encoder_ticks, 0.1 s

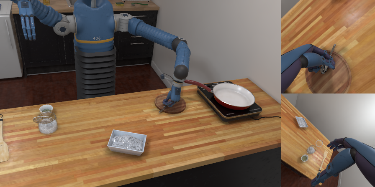R joints -6 131 29 100 -65 63 -151, 659 -433 1363, 0 0 -100, 100 0 0, 116, tips 15 -27 139, 23 111 142, 6 111 142, -11 112 137. L joints 88 39 -79 70 89 -89 34, 847 286 947, -56 -15 -81, -82 3 57, 0, tips 15 -38 143, 24 -46 143, 6 -44 142, -9 -32 65. Torso joints 328. Camera 2010 -362 1893, -76 31 -57, 33 94 8
1975,3535,2376,3181,1307,2760,335,116,15,-27,139,23,111,142,6,111,142,-11,112,137,3052,2492,1148,2846,3064,1033,2439,0,15,-38,143,24,-46,143,6,-44,142,-9,-32,65,328

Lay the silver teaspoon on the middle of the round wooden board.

1973,3535,2376,3181,1307,2759,335,116,15,-27,139,23,111,142,6,111,142,-11,111,137,3047,2492,1144,2845,3062,1040,2438,0,16,-39,143,23,-44,142,6,-43,141,-9,-32,67,329
